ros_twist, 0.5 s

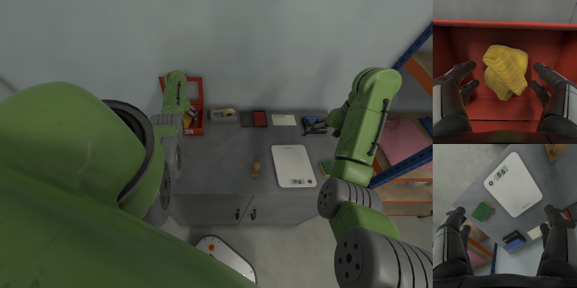R 636 -40 244, 0 0 -100, 0 100 0, 126, tips 18 -74 147, 18 74 147, -18 74 147, -18 -74 147. L 503 580 40, 0 0 -100, -61 80 0, 95, tips 18 55 147, 18 -56 147, -18 -56 146, -18 55 147. Base. Head 38 57. Camera 92 46 808, 43 33 -84, 61 -79 0

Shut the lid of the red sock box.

right_twist: {linear: {x: -0.001, y: -0.001, z: 0.000}, angular: {x: 0.00, y: 0.00, z: 0.00}}
right_gripper: {position: 0.126}
right_thumb: {thumb_x: 0.000, thumb_y: 0.000, thumb_z: 0.000}
right_index: {index_x: 0.000, index_y: 0.000, index_z: 0.000}
right_middle: {middle_x: 0.000, middle_y: 0.000, middle_z: 0.000}
right_ring: {ring_x: 0.000, ring_y: 0.000, ring_z: 0.000}
left_twist: {linear: {x: -0.028, y: -0.022, z: 0.195}, angular: {x: -0.12, y: -0.12, z: 0.60}}
left_gripper: {position: 0.061}
left_thumb: {thumb_x: 0.000, thumb_y: -0.022, thumb_z: 0.000}
left_index: {index_x: 0.000, index_y: 0.039, index_z: 0.000}
left_middle: {middle_x: 0.000, middle_y: 0.040, middle_z: 0.000}
left_ring: {ring_x: 0.000, ring_y: -0.039, ring_z: 0.000}
cmd_vel: {linear: {x: 0.000, y: 0.000}, angular: {z: 0.000}}
head: {pan: 0.00, tilt: 0.00}
